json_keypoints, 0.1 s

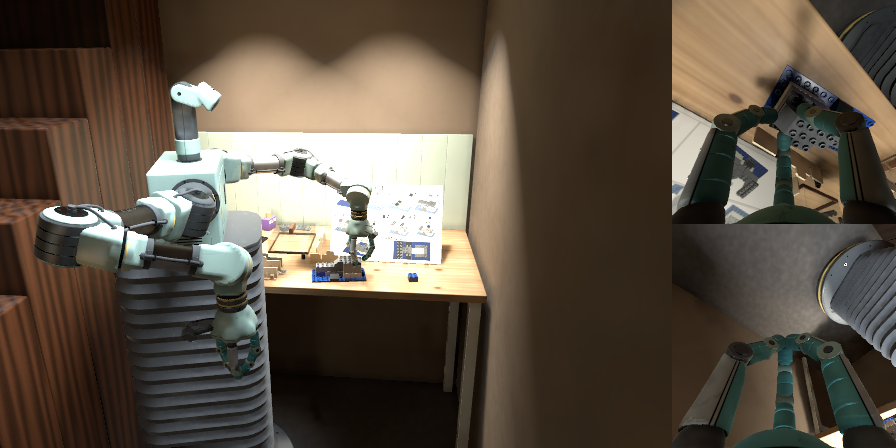R 149 -519 169, 1 -1 -100, 14 99 0, 0, tips 0 -7 146, 7 5 146, -6 5 146. L 536 224 69, 0 -1 -100, -58 -82 1, 28, tips 0 26 147, 14 -9 144, -21 -12 147. Base. Camera 226 -1427 810, 13 93 -34, 99 -14 -1
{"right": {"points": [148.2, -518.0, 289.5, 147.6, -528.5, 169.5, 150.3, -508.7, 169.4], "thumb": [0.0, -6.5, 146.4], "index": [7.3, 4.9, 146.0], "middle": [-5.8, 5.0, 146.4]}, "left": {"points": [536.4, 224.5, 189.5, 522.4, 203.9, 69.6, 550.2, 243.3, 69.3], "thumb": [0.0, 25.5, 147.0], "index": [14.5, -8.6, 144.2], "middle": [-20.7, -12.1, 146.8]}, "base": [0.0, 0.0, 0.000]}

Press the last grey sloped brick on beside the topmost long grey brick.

{"right": {"points": [148.4, -517.5, 289.6, 147.7, -528.1, 169.7, 150.4, -508.3, 169.6], "thumb": [0.0, -3.4, 144.3], "index": [3.3, 3.6, 144.1], "middle": [-1.6, 1.9, 143.8]}, "left": {"points": [536.1, 223.3, 188.3, 526.5, 209.1, 68.4, 545.4, 235.9, 68.2], "thumb": [0.0, 18.8, 144.2], "index": [14.4, -8.7, 144.0], "middle": [-16.1, -4.6, 144.0]}, "base": [0.1, -0.1, 0.000]}
